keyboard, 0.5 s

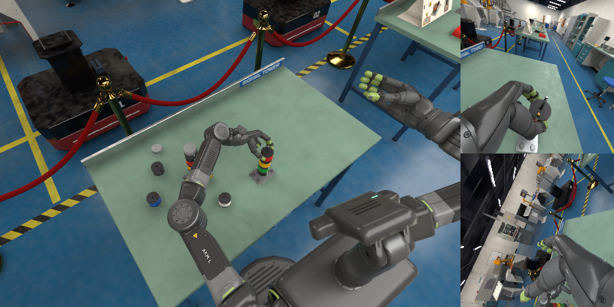R 337 408 473, -93 -7 35, 32 27 91, 96, tips 15 -12 123, 21 106 124, 4 106 125, -13 107 122, -28 104 102. L 147 810 552, 64 65 -41, -53 -2 -85, 41, tips 15 -19 124, 23 -75 125, 6 -75 125, -10 -40 62, -21 -40 56. Base. Camera 970, 1 83 56, 100 -1 0

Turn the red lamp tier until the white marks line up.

L> a1 r1 w1 q13 x15 thumb -2 19 9 index 1 -10 3 middle 0 -9 4 ring 0 -1 -3 little -1 -1 -2
